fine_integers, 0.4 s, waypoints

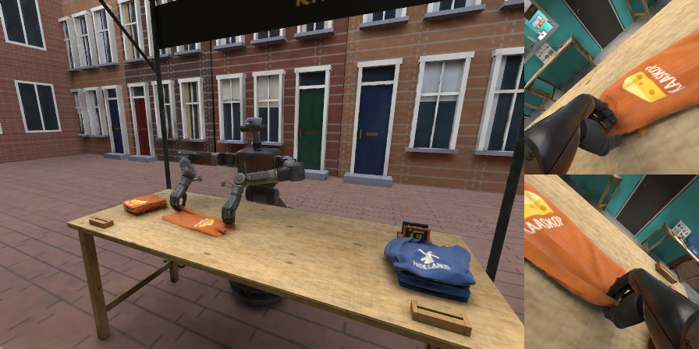R 553 -266 29, 0 0 -100, 100 0 0, 11, tips 15 34 124, 21 60 125, 4 60 125, -13 60 122, -28 61 110. L 588 93 31, 0 0 -100, -100 0 0, 21, tips 15 -29 125, 21 -64 126, 4 -64 125, -13 -64 122, -28 -66 109. Base. Camera 1568 746 545, -88 -41 -22, -42 91 0
55347,-26639,2862,-22250,-22163,28,1099,1479,3406,12392,2091,6022,12477,408,5989,12512,-1296,5979,12182,-2804,6120,10953,58827,9349,3081,22178,-22249,-28,2072,1462,-2861,12468,2090,-6432,12552,368,-6435,12538,-1266,-6435,12192,-2781,-6612,10909,0,0,0

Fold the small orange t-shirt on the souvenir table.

54545,-26635,3986,-22247,-22162,25,2750,1475,2370,12443,2086,6977,12535,407,6983,12515,-1297,7024,12183,-2778,7179,10957,58041,9321,4185,22179,-22245,-42,2930,1478,-2299,12437,2092,-7010,12552,364,-7107,12539,-1268,-7123,12190,-2783,-7313,10912,-2,1,1
